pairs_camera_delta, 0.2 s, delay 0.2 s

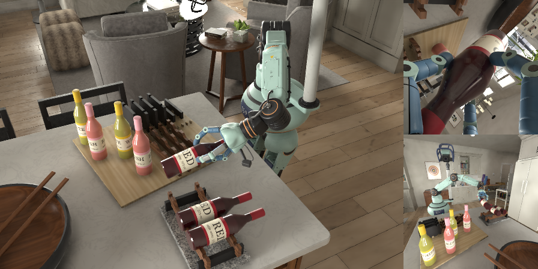R 1 59 1150, -83 46 31, -54 -53 -66, 57, tips 0 -35 146, 32 19 146, -33 17 146. Base. Camera 954, -2 -80 -60

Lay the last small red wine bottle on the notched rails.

position x=+2 y=+7 z=-1 rotation rx=-4.4 ry=+0.0 rz=+1.0 grip=-15 thumb thumb_x=+0 thumb_y=+31 thumb_z=-14 index index_x=-38 index_y=-17 index_z=-20 middle middle_x=+40 middle_y=-22 middle_z=-25 | base forward=+0 left=+0 turn_left=+0.0
